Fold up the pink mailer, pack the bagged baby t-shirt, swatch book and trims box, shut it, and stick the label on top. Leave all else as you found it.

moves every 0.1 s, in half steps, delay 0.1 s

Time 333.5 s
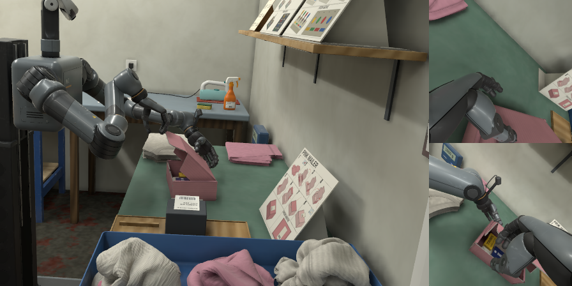C515 R450606675504600501597496526029t517524623i526569625m506569625r485570621e425596584 L501635690508531405426438473081t517502623i528405625m506404624r483404621e396602767

R497542499501500497500m500502500 L499500498499502498500
R500542500502500495500
R504542500502500495500 Lt501501500
R507540501502500495500m500505501 L500502500
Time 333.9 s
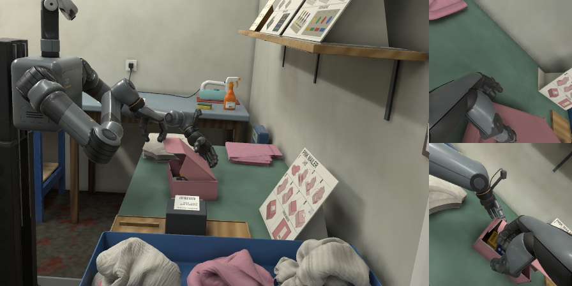C515 R449615675508600502596492526028t517524623i526569625m506567623r485570621e421599581 L501635689508531405426439474080t516501623i528405625m506404624r483404621e396602767

R510540502503500492500m500506502 L500502500499500498500
R512540501503500492500 L499504498501500497500r500502500
R513540502503500492500m500508503 L497504499r500503500
R514540501502500490500e492504489 L497504499499502498500
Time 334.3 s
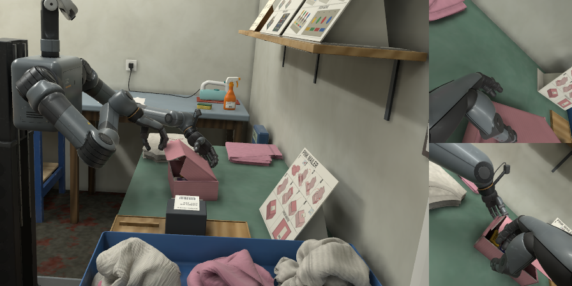C515 R451623676514599504596486526028t517524623i526569625m506567624r485570621e418602579 L501635689508531405424440474081t517502623i528405625m506404624r483403621e396603767

R514538501503500489500 L497504499500502496500
R514530501503500492500m500505501 L497504499
R510522502503500496500m500504501 L496504497499500498500
R507514501 Lr500503501
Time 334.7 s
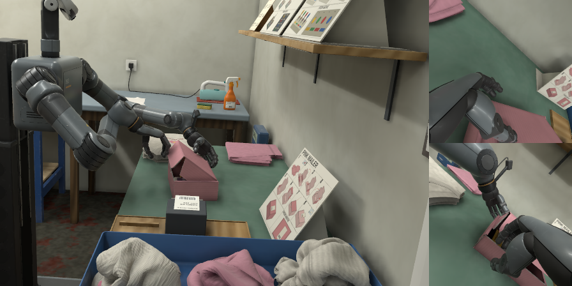C515 R454630676521598505594478525030t517524623i526569625m506571625r485570621e416603577 L501635689508531405422443474081t517502623i528405625m506404624r483404621e395603767

R504506500500500500500m500502500
Rm500501500
hold
Rm500501500 L499502498
R505506502500500500500
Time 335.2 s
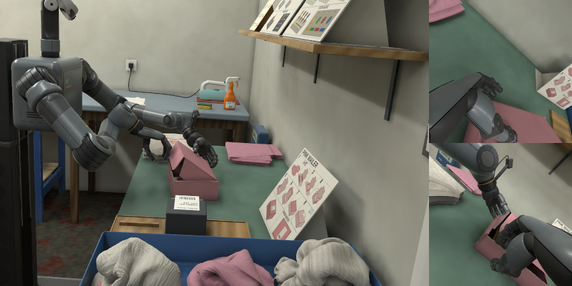C515 R455632676522597506594477525031t516523623i526569625m506572625r485570621e416603577 L500635689508531405422443474081t517502623i528405625m506404624r483404621e394604767

R508512503501500497500m500501500 L499502498500502500500
R508518503503500492500m500500501 L496504497501502497500r500503500
R509520504505500484500m500500501 L496504497500502496500
R511516503508500476500m500501500 L494506497499502494500
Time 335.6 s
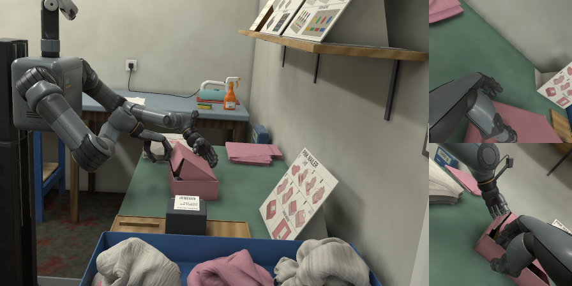C515 R456634677527596507593472524030t516523623i526569625m506570625r485570621e415604577 L500635689508532405420445475081t517502623i528405625m506404624r483404621e394604768

R510512502508500469500 L494508497501502493500
R507510501509498466500e488506490 L493510495500504491500t498500500
R504510500509498466500e489504492 L492512493500504491500
R506508499509500466500m500505501e489508497 L492514493502504490500t495500500
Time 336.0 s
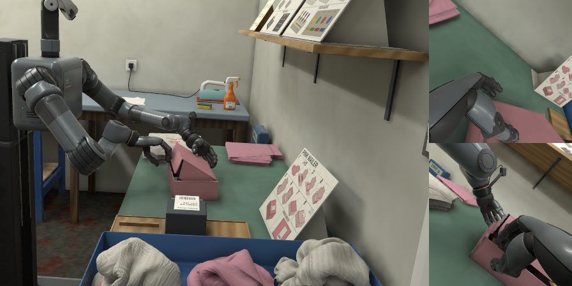C515 R459637677549587513584450522028t516523623i526569625m506567624r485570621e412606575 L499636689508531405416450477081t521502624i528405625m506404624r483405621e393604768

R505508502511500465500e489512501 L490514494502504487500t494500500
R501508502510498468500m500506501e492512502 L490516494501504486500t493501499
R498508501507498471500e493508504 L489516492502506483500t492501499
R497506499507500478500m500505501e496506505 L489518492502506483500t491502499r500501500
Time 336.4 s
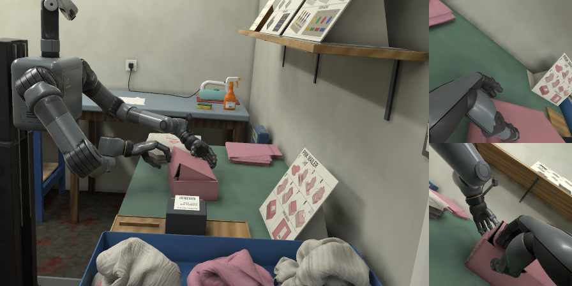C515 R459638677568571518568429518029t516523623i526569625m506569624r485570621e410609575 L498637688508530405411459479080t523501624i528405625m506404624r483406621e391606768

R497504499504500486500m500505502 L489520492503506485500t489503499r500499500
R498502501m500504502 L490520494r500498500
Lt483503499
R503500501500498500500 Lt481504498
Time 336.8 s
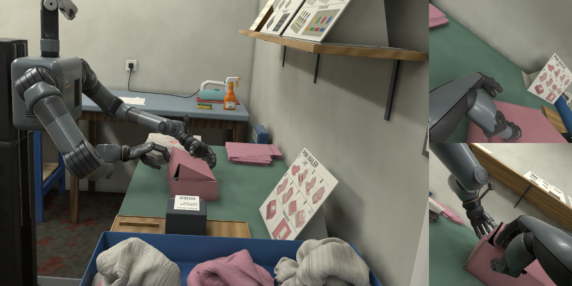C515 R459638677574564519562423516030t516523623i526569625m506570625r485570621e409610575 L498637688508529405408466482079t526500624i528405625m506404624r483405621e390605768

Lt480504498
Lt478504497
Rm500503501 L491522496t477505497
L491526496t479505497
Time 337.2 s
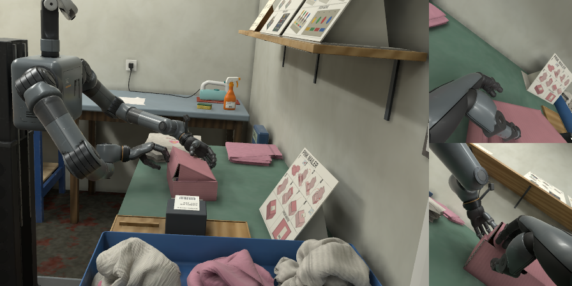C515 R458638677574564520562423517030t516523623i526569625m506571625r485570621e409610575 L498637688508529405408465482079t524500624i528405625m506404624r483405621e390605768

L489530497t479506497
Rm500502501 L489532497
Lt478507496
Lt478507496
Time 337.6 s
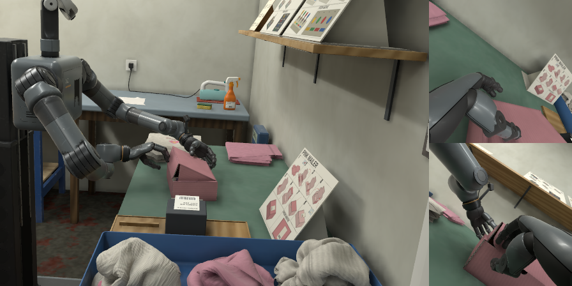C515 R458638677574564520562423517030t516523623i526569625m506570625r485570621e409610575 L498637688508528404408465482079t525500624i528405625m506404624r483405621e390605768

Lt478508496
hold
Lt478508497
L488532495
L486534496t478508497
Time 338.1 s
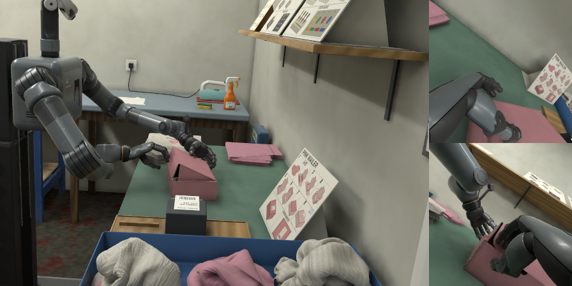C515 R458638677574564520562423517029t516523623i526569624m506569624r485570621e409610575 L498637688508528404408464482081t525502624i528405625m506404624r483405621e390605768

L486536496
L486536496508502494500
Ri500501500 Lt477508496
Rm500504502
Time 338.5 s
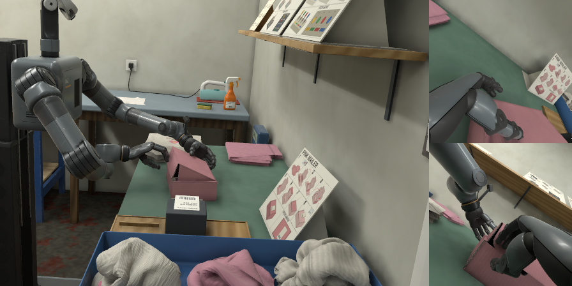C515 R458638677574564520562423517029t516523623i526569624m506569624r485570621e409610575 L497638688508528404408465481081t529502624i528405625m506404624r483405621e390606768

Ri500502501m500505502 Lt475508495
hold
hold
L491528496507500501500t475508496
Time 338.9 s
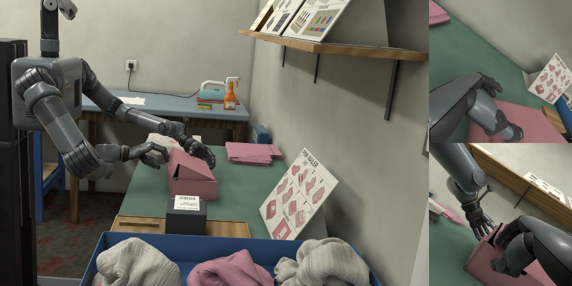C515 R458638677574564520562423517029t516523623i526569625m506569625r485570621e409610575 L497638688508528404408465482082t529503623i528405625m506404624r483405621e390606768

Ri500502500 L494522497506498506500
R510502502 L498510496507496512500t476507496
R510500502m500505501 L501500497505494518500t478505496
R511498499 L504498498502494517500t479503496
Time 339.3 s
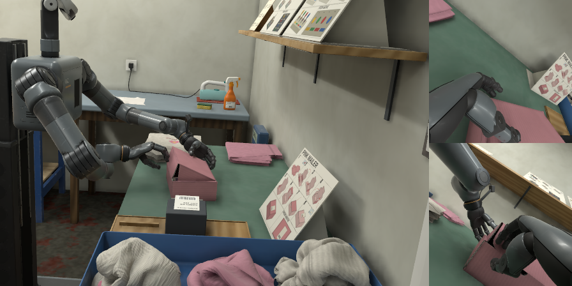C515 R458638677574564520562423517029t516523623i526569625m506569625r485570621e409610575 L498637687508530405413455478084t520505622i528405625m506404624r483405621e390606767

R512496498i500503500 L503496501504496512500t484502497
R517498498 L501498502503498505500t488501498
R520500499m500506502
R518500500i500502501 Lt494500499r500502500
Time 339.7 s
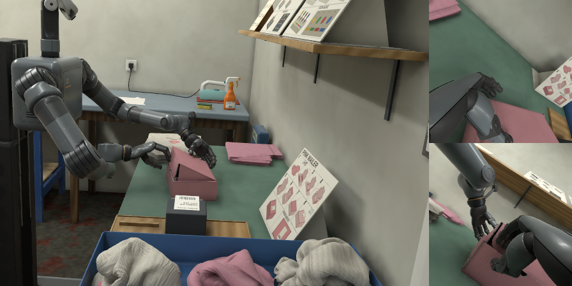C515 R460638677574564520562423517030t516523623i526570624m506569624r485570621e409609575 L499636687509531405419447475084t508505621i528405625m506404624r483403621e392606767

R515500499 Lt496501499
Ri500499500m500506501 Lt497501499
R509498500i500498499 Lt498501499r500503501
Lt499501500r500504501
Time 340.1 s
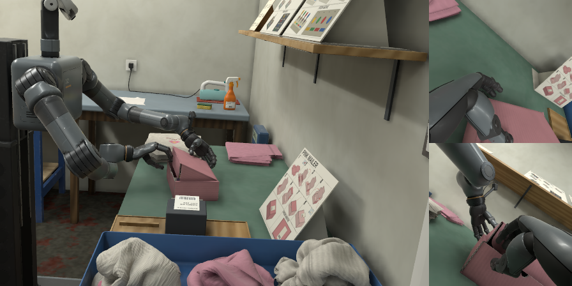C515 R462638677574564520562423517030t516523623i526571625m506569625r485570621e410609575 L499636687509531405418448475084t509505621i528405625m506404624r483403621e392606767

Ri500499500 Lt501501500
Lt502501500
R505502502 L497508499502502495500t502500500r500504500
R505504502 L497510499502502490500t502500500r500505500
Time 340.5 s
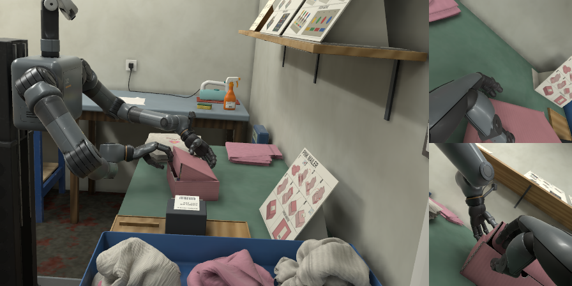C515 R462638677574564520562423517030t516523623i526570625m506571625r485570621e410609575 L499636688509531405418449476084t513505621i528405625m506404624r483403621e392606767

R503506501 L495514498501502486500t501499501
R499506498m500503501 L492518497501502481500t500498501
R494504497500498500500 L490518494503504480500t498497501
R490498494500496500500m500504501 L492516493505504484500t495496500
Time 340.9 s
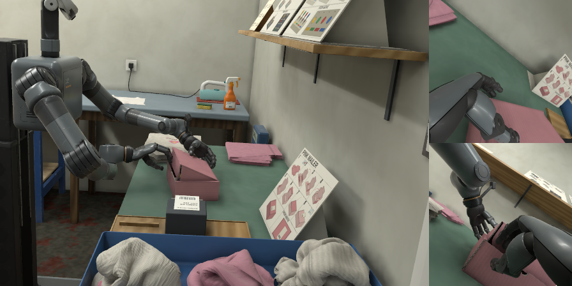C515 R461639677574564520562423517030t516523623i526570625m506570625r485570621e410609575 L498637688511530405412459477084t521505622i528405625m506404624r483406621e389608767

R492498493501496502500 L494514492502504487500t493497500r500501500
R494498494 L494512494503502492500t493497500
R496500497500498500500m500502500 Lt493496500r500500501
R500500500m500501500 L498508496501500497500
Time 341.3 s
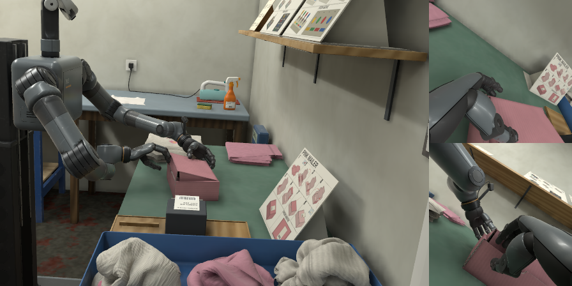C515 R459638675574564522562423518031t516523623i526570625m506573625r485570621e409608573 L497639687511531406408467479081t518502623i528405625m506404624r483406621e388608767

Rm500499499 L499506498t495496500
Rm500498499 Lr500501500
Rm500497499
Rm500498500 Lt496496501
hold
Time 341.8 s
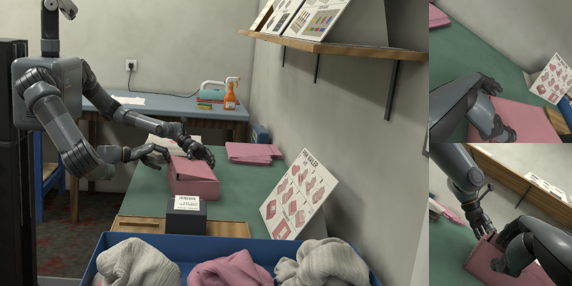C515 R459638676574564522561423518030t516523623i526570625m506570624r485570621e409608572 L497639687511531406408467479080t516501623i528405625m506404624r483405621e388609767

R500502500
hold
Lt497497500
hold
Lt497498500
R497500499 Lt498498500
R491498496
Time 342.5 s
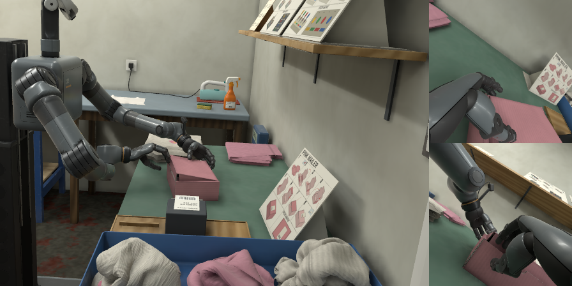C515 R459639676574564522561423518030t516523623i526570625m506570625r485570621e409608572 L497639687511531406408467479080t516501624i528405625m506404624r483405621e388609767

R484490491499500503500 Lt498498500
R478478484497500508500e499488480
R483464473497500515500e499474469 Lt498499500r500500499
R497448463493500522500e500462457
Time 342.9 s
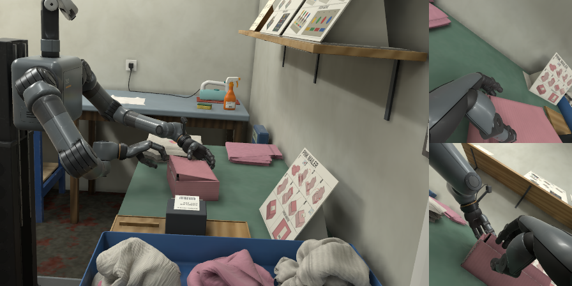C515 R455635673571567521565426519030t516523623i526570625m506570625r485570621e408607570 L497639687511531405408467479080t516501624i528405625m506404624r483405621e388609767

R515442460491500530500e506450456
R537448463487498536500e513440461
R555456467486498541500e524430472
R568464471485498544500e532424483 Lr500501501
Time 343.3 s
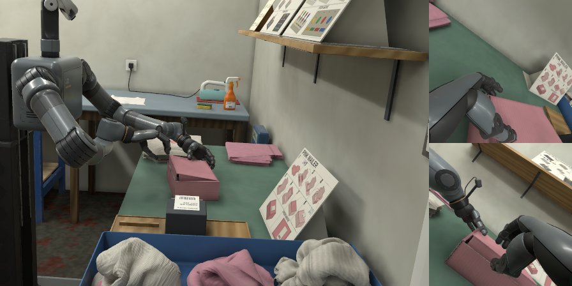C515 R460624664552584516580446525030t516523623i526570625m506570625r485570621e409596560 L497639687511531406408467479080t516501624i528405625m506404624r483404620e388609767

R571476481487498541500e533434494 Lt498500500
R569494489491498530500e530454505
R558518494494498519500e520480512
R543538500e509504513
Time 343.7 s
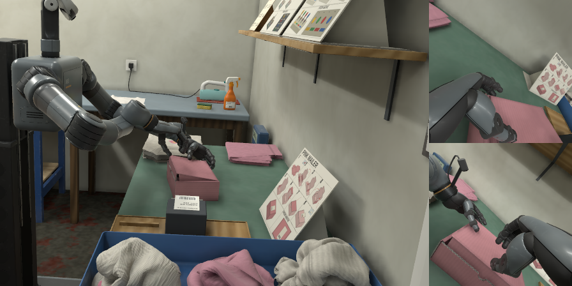C515 R472621661530595510590469530030t516523623i526570625m506570625r485570621e416583559 L497639687511531406408467479080t517501624i528405625m506404624r483405621e388609767

R524548503 Lt498500500
R510550502
R503544501
R500536500 Lt501500500
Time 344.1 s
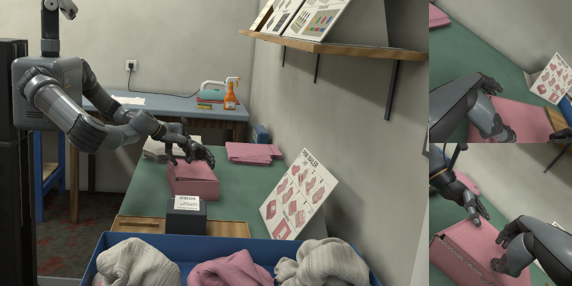C515 R478631661526596509591472531030t517524623i526570625m506570625r485570621e417585562 L497639687511531406408468479080t515501624i528405625m506404624r483405621e388609766

R500528500 Lt502501500
R500520500t500501501
R501516497 Lr500499500
R504516498 Lr500501500
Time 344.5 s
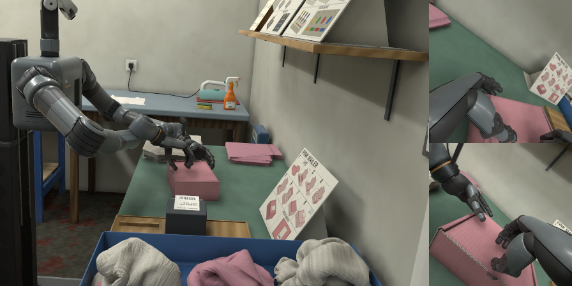C515 R478635661527596509591472531028t516525623i526570625m506570625r485570621e416588562 L496639687511531406408468479081t517502624i528405625m506404624r483404621e388609766

Rt501498501
Rt502497501
hold
hold
R504504498t501501500i500499500r500498500 L505488502t500495500i499506500m500506500r500501500
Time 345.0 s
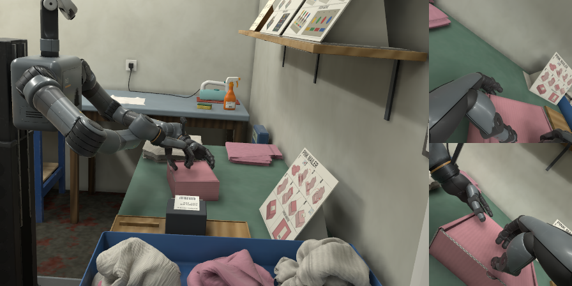C515 R478635661526596509591472531028t516526624i526570625m506570625r485570621e416588562 L496639686511531406408468479081t517502624i528405625m506404624r483403621e388609766

R506488494499502503500t501505499i500497499m500498499e507482496 L508470503t500489500i499511500m500512500
R519464481497502508500t500506498i500496499 L509442504t500489500i499512500m500512500
R531446464496500514500t500505499 L505420504t500489500i499512500m500512500e511470521
R543448444493500522500m500499500 L497418490503504494500t500490500i499512500m500512500e513472516
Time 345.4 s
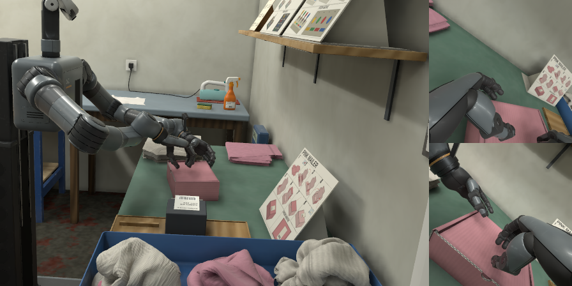C515 R480631659523597508592476531022t517530623i525567624m506568624r486568621e417584561 L498632687511531406408467479061t517493624i527415625m506415624r483404621e388607768

R557458427488500529500t500496501i500502501m500501501 L494428472506510486500t500490500i499512500m500512500r500499500
R564464421488500533500t500494501i500502501m500500501 L493452447511516474500t500491500i500505500m500510500
R564468421490500532500 L490478429514520463500t500491500i499505500m500505500
R561470418491496530500m500499500 L488486418514524459500t500501500m500501500r500501500
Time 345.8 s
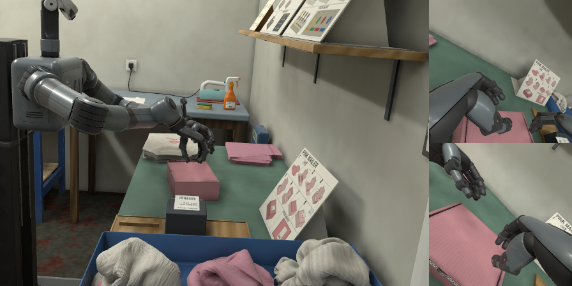C515 R491622644503600501595497532023t517528623i525567625m506569625r486568621e419569558 L497618681508535407404479484035t517481624i526429625m506429624r483404621e392604769

R554472413491492525500 L487488414516526458500t500497499i499506499m500502500
R545476409494482514500 L486488413518524457500t500497500i500501500m500501500r500505500
R535484404498474505500 L486490413518524457500t500498500i500501500r501510500
R532488402502468499500 L486492413516524458500t500495499i500502499m500501499r501514500
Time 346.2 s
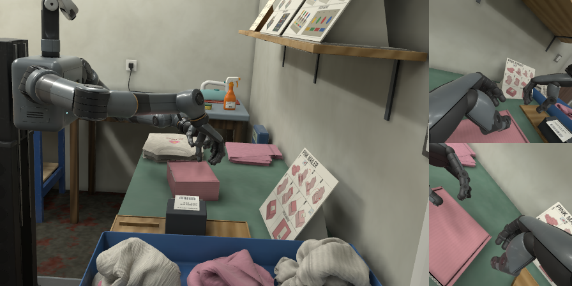C515 R503616625486599494591515539025t517526623i525568625m506568625r486568621e420561557 L494615663504545411401512502027t517477623i525433624m506432624r483405621e398607762

R532488397501466497500 L486492413516524458500t500501500i500499500m500499500r500502500
R530488398501464497500 L485498415517524459500t500498499i500501500m500501500r500503500
R531488400503464496500 L485504415517524459500t500496499i500502500r501507500
R530490403501466497500 L486510417514524459500r501514500
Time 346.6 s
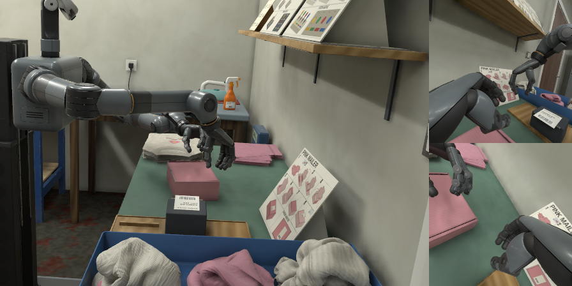C515 R510613603489599492578513561025t517526623i525568625m506568625r486568621e416560554 L491614643504556417412541524026t517475623i525433624m506432624r484414621e407607754

R529488405501466497500e518498517 L487514414516526458500t500502501i500498501m500499501r500501500
R524490422502472499500 L485516415516526458500t500503501r501508500
R517494441502480499500 L486516417516524458500i500497500m500499500r501508500
R510496468499488498500 L483516416518524457500
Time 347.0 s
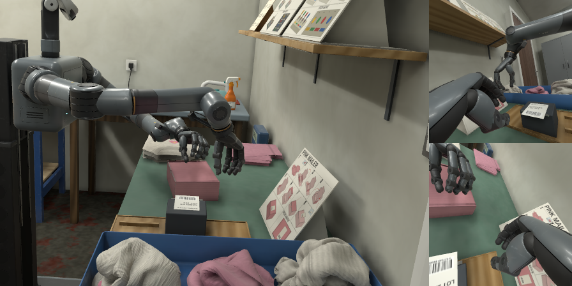C515 R516610583493599492562511578025t517526623i525568625m506568625r486568621e419561557 L488617624507564423436562546024t517474623i525433625m506432625r485423621e417603745

R504496486 L484516418517524459500
R500498496498498501500 L484522423516522462500
L487532432514520466500
L491552453508514477500
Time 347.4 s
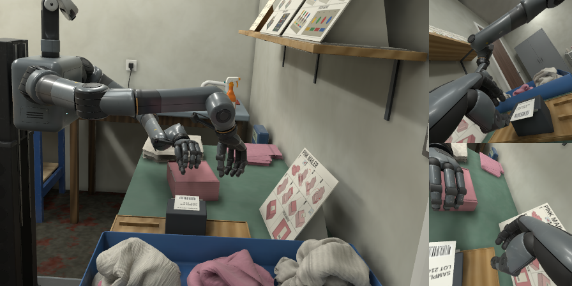C515 R518610578494599492557510581025t517526623i525568625m506568625r486568621e421561559 L485622607515570430468570563026t517474623i525432624m506432624r486432621e426597732

L496564475505506488500
R499500503 L497556490502502495500
L499540498
L499520503
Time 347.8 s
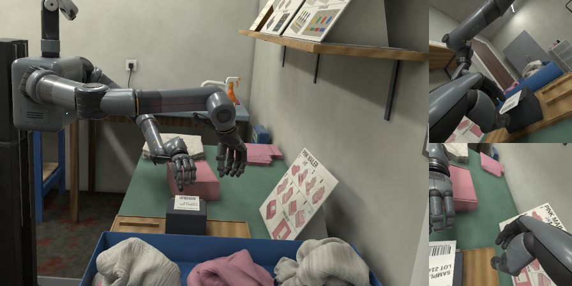C515 R518610578494599492557510581025t517526623i525568625m506568625r486568621e421561559 L484634599519571432481570569026t517474623i525432624m506432624r486432621e427599723

hold
hold
hold
L500500500
L502500495
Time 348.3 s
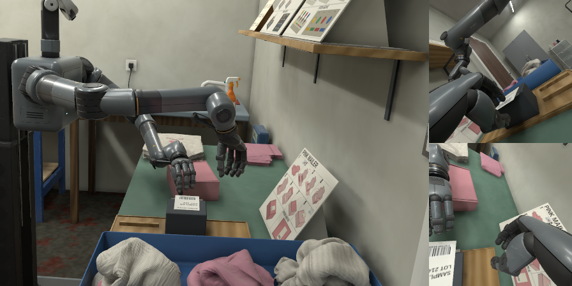C515 R518610578494599492557511581025t517526623i525568625m506568625r486568621e421561559 L483636600519571432481570569026t517474623i525432624m506432624r486432621e426600722

L503500485
L505500475
L507502467
L507502462
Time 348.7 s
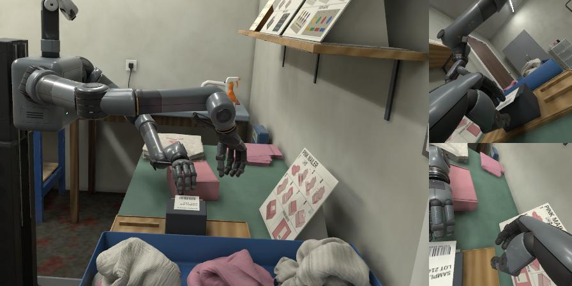C515 R518610578494599492557511581025t517526623i525568625m506568625r486568621e421561559 L485637596519571432481570568026t517474623i525432624m506432624r486432621e426600719

L508500464
L507500471
L506500481
L503498489500500500500
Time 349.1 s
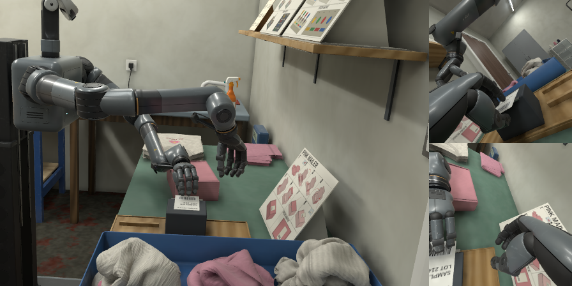C515 R518610578494599492557511581025t517526623i525568625m506568625r486568621e421561559 L486637588519571432481570569026t517474623i525432624m506432624r486432621e427599710

hold
hold
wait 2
L500500500t500498500i500502500m500502500r500503500
Lt500496500i500504500m500505500r500505500
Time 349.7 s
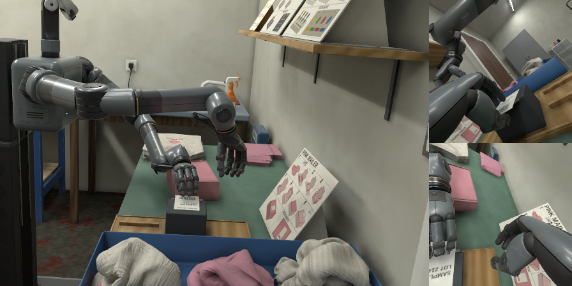C515 R518610578494599492557511581025t517526623i525568625m506568625r486568621e421561559 L487637587519571432481570569026t517474623i525432624m506432624r486432621e427598708

Lr500505500
Lt500496500i500504500m500505500r500505500
Lt500497500i500504500m500505500r500505500
Lt500497500i500504500m500505500r500505500
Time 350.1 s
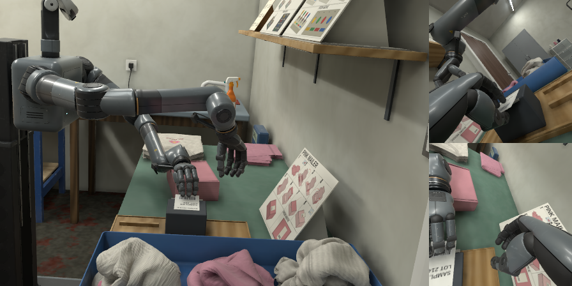C515 R518610578494599492557511581025t517526623i525568625m506568625r486568621e421561559 L487637587519571432481570569016t517470623i525437624m506438625r486438621e427598708

Lt500497500i500504500m500505500r500505500
Lt500496500i500504500m500505500r500506500
Lt500496500i500505500m500505500r501506500
Lt500501500i500505500m500500499
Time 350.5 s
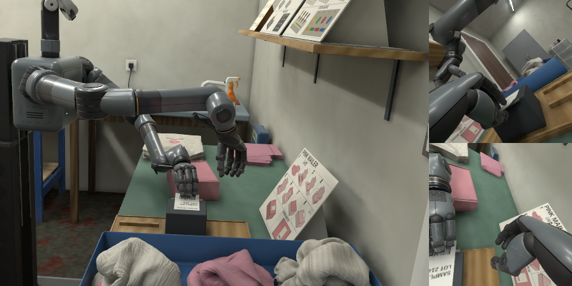C515 R518610578494599492557511581025t517526623i525568625m506568625r486568621e421561559 L487636587519571432481570568008t517467624i525442625m506443625r487445621e427598708

Li500505500m500500499r500501499
Lt500498500i500502500m500502500r500502499
Lt500493498i500501499m500503499
Lt501488497i500502498m500504499r500501500
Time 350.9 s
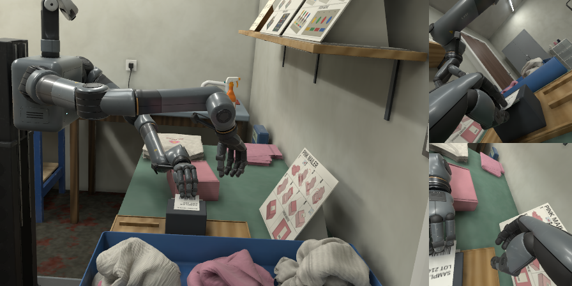C515 R518610578494599492557511581025t517526623i525568625m506568625r486568621e421561559 L487637587519571432481570568007t517468624i524445625m506444625r487447621e427598708

Lt501491498i500502499
Li500502499r500502499
Li500503499r500503499
Lt501493498i500504499m500505498
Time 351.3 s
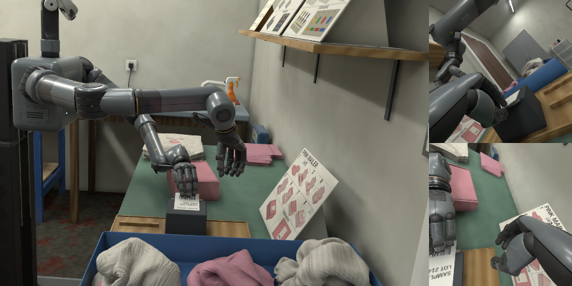C515 R518610578494599492557511581025t517526623i525568625m506568625r486568621e421561559 L486636587519571432482571568003t517464623i524446624m506444625r487446621e427598708

Lt501492498
Lt501491497i500504498
L501498497
L500492496m500506498r500504498
